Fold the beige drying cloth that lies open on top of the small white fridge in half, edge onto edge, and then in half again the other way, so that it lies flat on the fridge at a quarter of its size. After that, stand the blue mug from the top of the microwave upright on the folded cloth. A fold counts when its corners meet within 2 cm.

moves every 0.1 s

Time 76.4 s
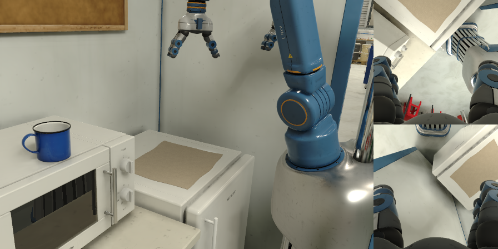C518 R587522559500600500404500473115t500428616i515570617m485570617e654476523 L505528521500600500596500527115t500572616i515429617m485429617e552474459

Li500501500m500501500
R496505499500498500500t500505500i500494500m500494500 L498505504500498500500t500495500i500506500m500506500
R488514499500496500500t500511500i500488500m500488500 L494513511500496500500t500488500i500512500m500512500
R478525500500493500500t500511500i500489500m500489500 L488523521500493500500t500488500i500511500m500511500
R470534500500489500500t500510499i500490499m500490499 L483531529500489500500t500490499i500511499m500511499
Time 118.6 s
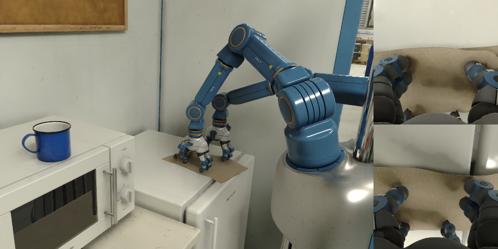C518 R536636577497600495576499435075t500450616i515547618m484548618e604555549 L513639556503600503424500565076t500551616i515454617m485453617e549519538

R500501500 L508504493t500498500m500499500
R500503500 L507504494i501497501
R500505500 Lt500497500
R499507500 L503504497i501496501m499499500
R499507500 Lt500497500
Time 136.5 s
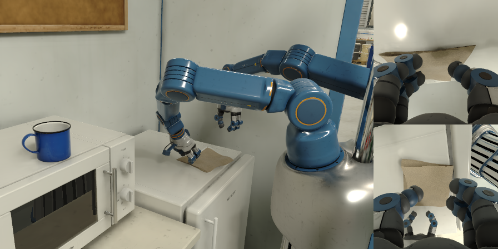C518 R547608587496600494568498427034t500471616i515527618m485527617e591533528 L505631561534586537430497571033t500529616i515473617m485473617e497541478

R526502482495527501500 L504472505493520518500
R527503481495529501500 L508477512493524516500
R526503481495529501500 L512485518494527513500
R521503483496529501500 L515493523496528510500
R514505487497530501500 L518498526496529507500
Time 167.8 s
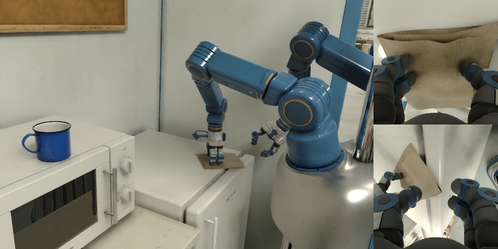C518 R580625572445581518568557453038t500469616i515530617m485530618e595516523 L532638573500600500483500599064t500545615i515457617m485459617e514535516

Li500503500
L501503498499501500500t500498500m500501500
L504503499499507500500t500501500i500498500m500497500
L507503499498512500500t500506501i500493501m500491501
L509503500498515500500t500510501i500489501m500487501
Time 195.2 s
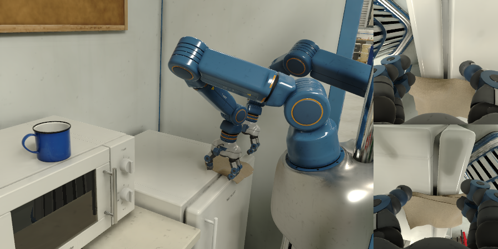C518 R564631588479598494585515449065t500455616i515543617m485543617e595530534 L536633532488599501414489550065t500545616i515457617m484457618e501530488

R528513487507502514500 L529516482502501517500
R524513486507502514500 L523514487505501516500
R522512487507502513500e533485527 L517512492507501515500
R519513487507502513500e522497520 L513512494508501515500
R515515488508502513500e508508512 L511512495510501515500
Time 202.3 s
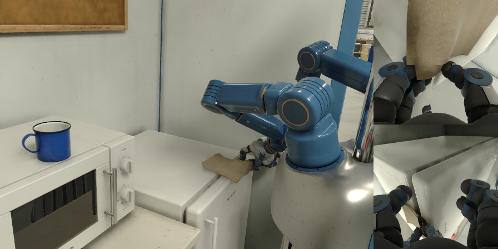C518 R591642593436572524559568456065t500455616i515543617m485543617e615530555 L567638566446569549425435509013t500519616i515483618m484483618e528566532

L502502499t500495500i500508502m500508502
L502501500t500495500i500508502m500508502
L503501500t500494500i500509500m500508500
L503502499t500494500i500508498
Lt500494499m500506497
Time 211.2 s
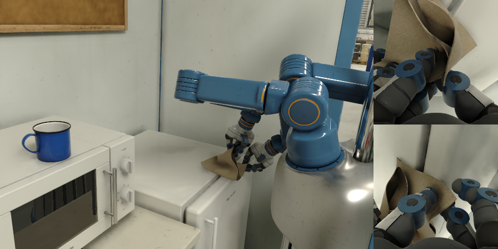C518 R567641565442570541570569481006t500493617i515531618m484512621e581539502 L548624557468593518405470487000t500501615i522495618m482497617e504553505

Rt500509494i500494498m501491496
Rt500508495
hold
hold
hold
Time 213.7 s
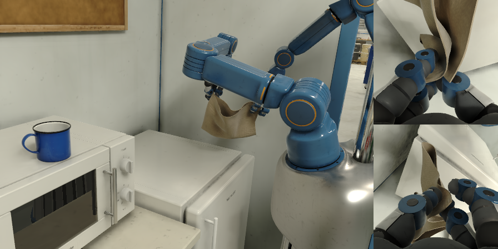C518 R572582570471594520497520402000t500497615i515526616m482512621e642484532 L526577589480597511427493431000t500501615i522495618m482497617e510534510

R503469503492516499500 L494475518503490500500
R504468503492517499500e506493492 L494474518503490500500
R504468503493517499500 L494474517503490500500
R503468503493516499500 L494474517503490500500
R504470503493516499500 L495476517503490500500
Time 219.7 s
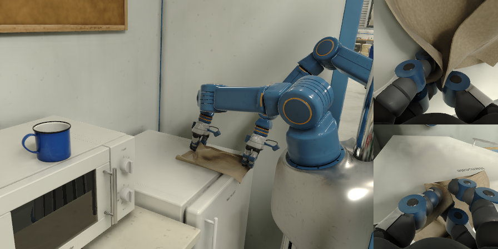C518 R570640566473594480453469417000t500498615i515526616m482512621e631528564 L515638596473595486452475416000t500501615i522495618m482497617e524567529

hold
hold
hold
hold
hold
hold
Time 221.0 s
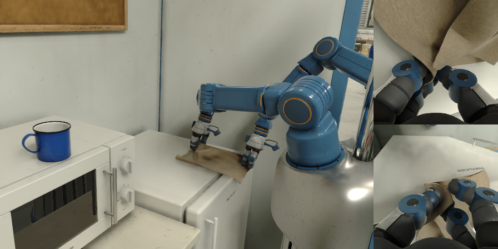C518 R570640566473594480453469417000t500498615i515526616m482512621e631528564 L515637596473595487452475416000t500506616i519493619m482493618e524566529

L500498499i497481498m502482499
Lt500512498i499487499m502488499
L501499501
L502499503
L503499509502500497500
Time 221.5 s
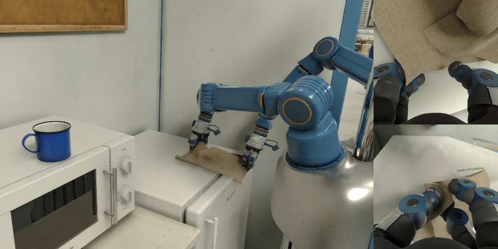C518 R570640566473594480453469417000t500498615i515526616m482512621e631528564 L515636597474595486452475416035t500530616i515472618m485472617e525566529

L503498515504499494500
L504497519504499493500
L504495519505499493500
L503489517505500493500
L501480514506500492500
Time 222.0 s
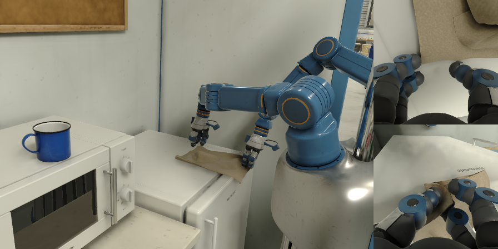C518 R570640566473594480453469417000t500498615i515526616m482512621e631528564 L516633606486599494451488414036t500530615i515471618m485471617e530566533

L498471508505499492500
L494467500504499493500
L491467491502500494500e478488484
L488470484500500494500e478490484
L489477483499500496500
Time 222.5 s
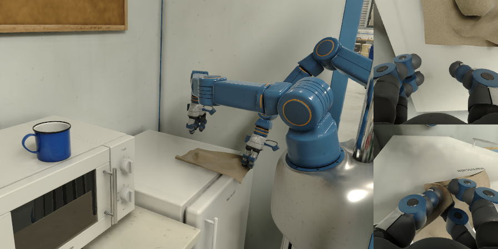C518 R570640565473594480453469417000t500498615i515526616m482512621e631528564 L513617605498600500451500413036t500530615i515471618m485471617e522559528

R500499500 L492484486499500498500
L496493492499500499500
hold
hold
hold
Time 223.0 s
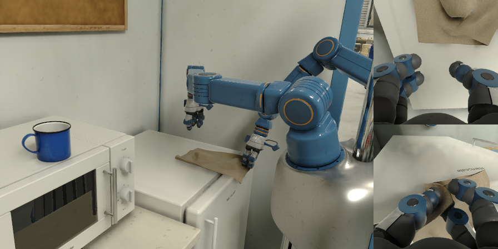C518 R570640566473594480453469417000t500498615i515526616m482512621e631528564 L511613601501600499451500413036t500530615i515471618m485471617e518557524

hold
L507497494499500498500t500502501i500498500m500498500
L515494488498500496500t500507501i500492500m500492500
L520491483497500495500t500511500i500488500m500488500
L524490480496500494500t500510500m500490500
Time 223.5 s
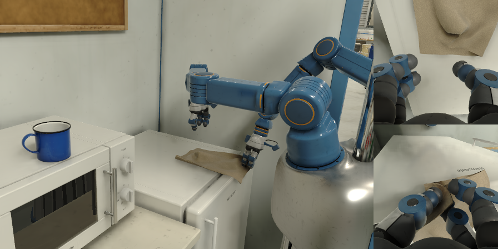C518 R570640566473594480453469417000t500498615i515526616m482512621e631528564 L518610596507600496451500413051t500537616i515464618m485464618e515556521

L526491480496500493500
L525491481496500494500
L520492484497500495500
L514494488498500496500
L507497494
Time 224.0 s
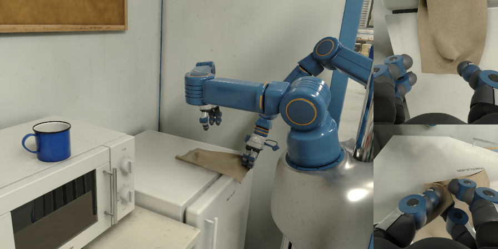C518 R570640565473594480453469417000t500498615i515526616m482512621e631528564 L529606588516598492451500413060t500542616i515459618m485460617e511556516

L502499499499500499500
L500500500
hold
L500501499t500503500i500498500m500497500
L497508496501500502500t500508500i500492500m500492500
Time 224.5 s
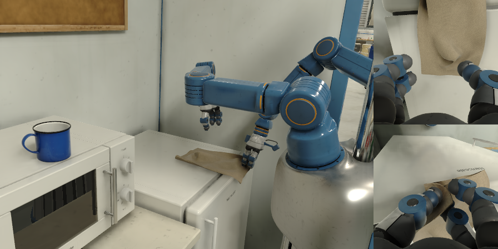C518 R570640565473594480453469417000t500498615i515526616m482512621e631528564 L529607588516598491451500413062t500543616i515459618m485459617e511556516

L493518492503500504500t500510500i500490500m500490500e492510489
L490526489504500506500e490515485
L489530487504500507500
L490530487504500506500
L492530489504500505500
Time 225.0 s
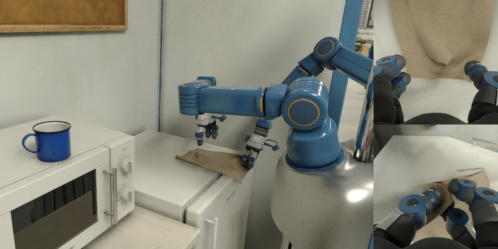C518 R570640565473594480453469417000t500498615i515526616m482512621e631528564 L524621582506600497451500413079t500552616i515450618m485450618e507562508

L494528492503500504500
L496525495501500503500
L498522498
L499520499
L499517499
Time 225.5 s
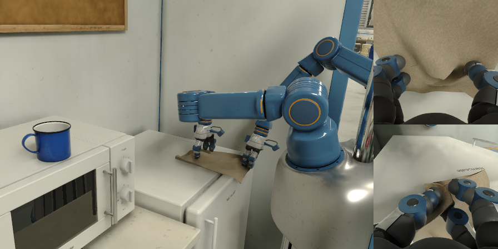C518 R570640566473594480453469417000t500498615i515526616m482512621e631528564 L522634580501600499451500413080t500552616i515450618m485450617e506568505

L500514499
L501508499
hold
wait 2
Lt500495500i500504500m500505500
hold
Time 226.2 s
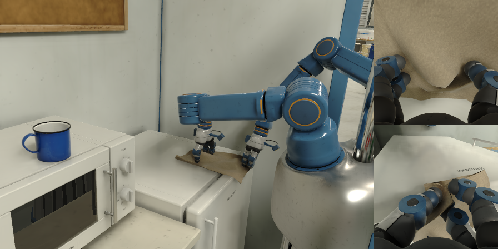C518 R570640566473594480453469417000t500498615i515526616m482512621e631528564 L522638579501600499451500413080t500552616i515450618m485450617e507570505

hold
Lt500495500i500504500m500505500
Lt500495500i500504500m500505500
Lt500495500i500504500m500505500
Lt500495500i500505500m500505500
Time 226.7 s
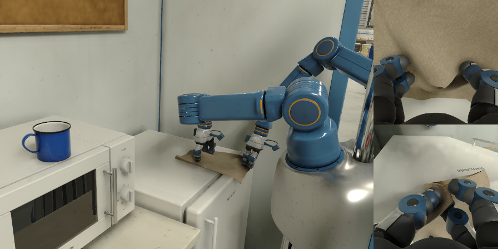C518 R570640566473594480453469417000t500498615i515526616m482512621e631528564 L522638580501600499451500413065t500544616i515455618m485457618e507570505

Lt500495500i500505500m500505500
Lt500495500i500505500m500505500
Lt500495500i500505500m500505500
Lt500495500i500506500m500505500
Lt500495500i500506500m500505500
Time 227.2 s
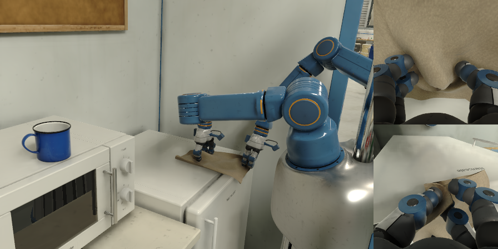C518 R570640566473594480453469417000t500498615i515526616m482512621e631528564 L522638580501600499451500413053t500538616i515462618m485463618e507570505

Lt500494500i500506500m500505500
Lt500494500i500506500m500505500
Lt500494500i500506500m500505500
Lt500494500i500506500m500506500
Lt500494500i500506500m500506500
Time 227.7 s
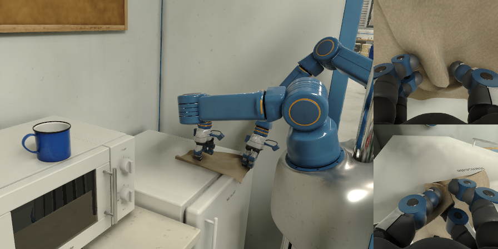C518 R570640566473594480453469417000t500498615i515526616m482512621e631528564 L522638580501600499451500413039t500531616i515469618m485469618e507570505

Lt500494500i500506500m500506500
Lt500494500i500506500m500506500
Lt500494500i500507500m500506500
Lt500494500i500507500m500506500
Lt500494499i500507499m500506499
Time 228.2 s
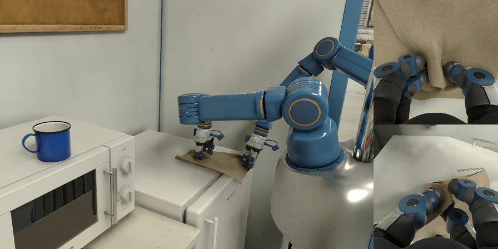C518 R570640566473594480453469417000t500498615i515526616m482512621e631528564 L522638580501600499451500413022t500522616i515478618m485478618e507570505

Lt500494499i500507499m500506499
Lt500494499i500507499m500506499
Lt500495500i500506500m500505500
Lt500496500i500507502m500505500
Lt500495500i500507502m500506502
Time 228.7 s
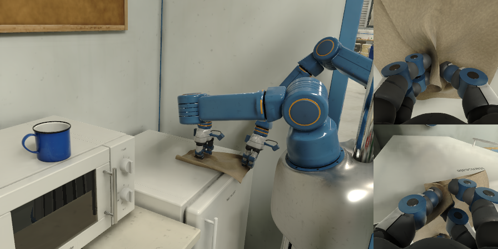C518 R570640566473594480453469417000t500498615i515526616m482512621e631528564 L522638580501600499451500413007t500515616i515485619m485484618e507570505

Lt500495500i500508500m500507502
Lt500495500m500508501
Lt500494500i500506498m500508499
Lm500507497
Lt500499499
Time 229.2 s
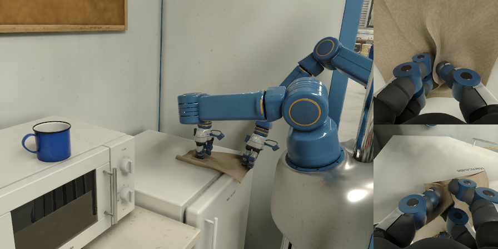C518 R570640565473594480453469417000t500498615i515526616m482512621e631528564 L522638580501600499451500413000t500511618i515489621m484488621e507570505

Lt500494496i500504498m500504498
Lt500489494i500509496m500507497
Lt500484491i500512494m501510495
Lt500483490i500514493m501511494
hold
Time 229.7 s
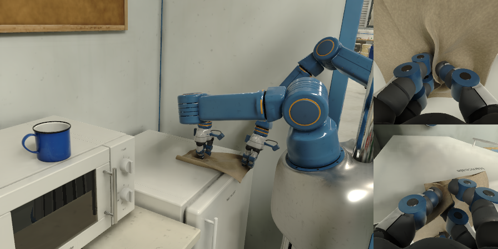C518 R570640565473594480453469417000t500498615i515526616m482512621e631528564 L522638579501600499451500413000t500511618i515488621m484490621e507570505

Le500504498
L499500499
hold
hold
hold
L500500499
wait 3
L500499499
hold
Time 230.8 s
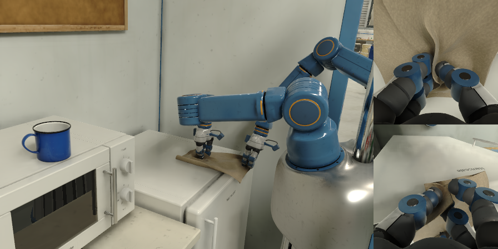C518 R570640566473594480453469417000t500498615i515526616m482512621e631528564 L522638579501600499451500413000t500510618i515488621m484489621e506571505

hold
hold
L500500499
hold
L499499499
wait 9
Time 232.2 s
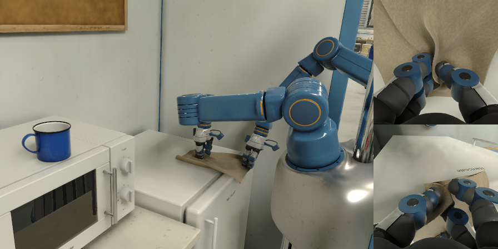C518 R570640566473594480453469417000t500498615i515526616m482512621e631528564 L522637579501600499451500413000t500510618i515488621m484489621e506570504

L500496499
L500490499
L500485500
L500484500
L500484500
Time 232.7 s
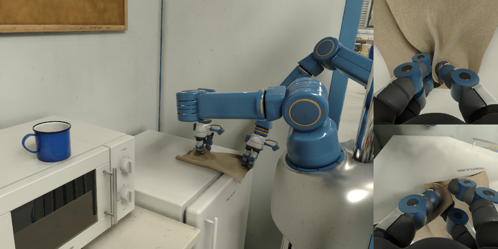C518 R570640566473594480453469417000t500498615i515526616m482512621e631528564 L522632579501600499451500413000t500510618i515488621m484489621e505567504

L500484500
L500484500
L500486500
L500490500
L500495499
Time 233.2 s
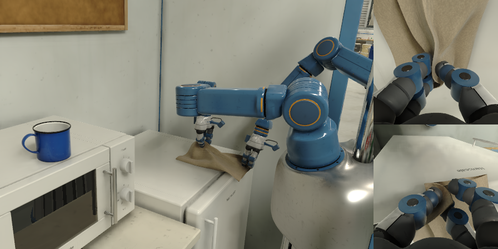C518 R570640566473594480453469417000t500498615i515526616m482512621e631528564 L522624579501600499451500413000t500510618i515488621m484489621e505563504

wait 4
Rt500504497
Rt500503498i500500501m503493497
Rt500502499i500501501
Rm503494497
Rt500502499i500501500
hold
Rt500501500m503494498
hold
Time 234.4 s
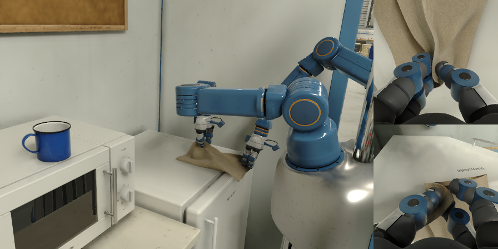C518 R570640566473594480453469417000t500498614i515527617m482512621e631528564 L521624579501600499451500413000t500510618i515488621m484489621e505563504

L497498495
L494496490e495501490
L492495489
L492495489
L492495489
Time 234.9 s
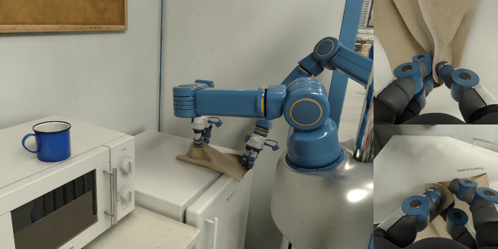C518 R570640565473594480453469417000t500498615i515527617m482513621e631528564 L519623574501600499451500413000t500510618i515488621m484489621e502562499

L492495489
L492494488
L492495488
L492495489
L492495489
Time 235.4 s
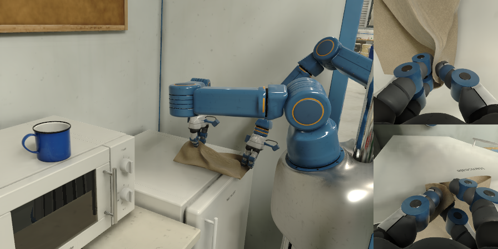C518 R570640566473594480453469417000t500498615i515527617m482513621e631528564 L514620568501600499451500413000t500510618i515488621m484489621e500560492

L492495489
L492495488
L493495489
L493495489
L493495489e497500489
